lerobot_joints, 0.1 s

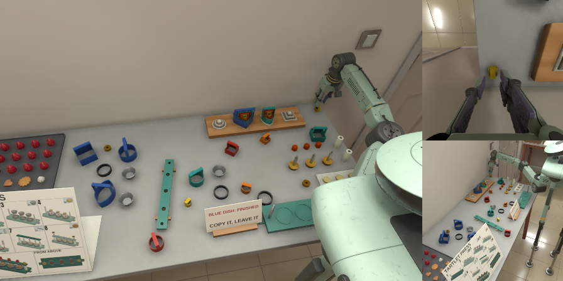R joints 52 98 -81 57 92 -93 7, 863 -254 66, 15 0 -99, 1 100 0, 30. Torso joints 618. Base. Camera -61 455 969, 64 -12 -76, -17 -99 1
{"j1.pos": 51.8, "j2.pos": 98.3, "j3.pos": -81.3, "j4.pos": 57.4, "j5.pos": 91.5, "j6.pos": -93.4, "j7.pos": 6.7, "grip.pos": 25, "t1.pos": 618.4, "forward.pos": 0.0, "left.pos": 0.0, "turn_left.pos": 0.0}

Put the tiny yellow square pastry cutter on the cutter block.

{"j1.pos": 52.0, "j2.pos": 97.4, "j3.pos": -81.5, "j4.pos": 57.9, "j5.pos": 91.0, "j6.pos": -92.7, "j7.pos": 6.9, "grip.pos": 18, "t1.pos": 618.4, "forward.pos": 0.0, "left.pos": 0.2, "turn_left.pos": 0.0}
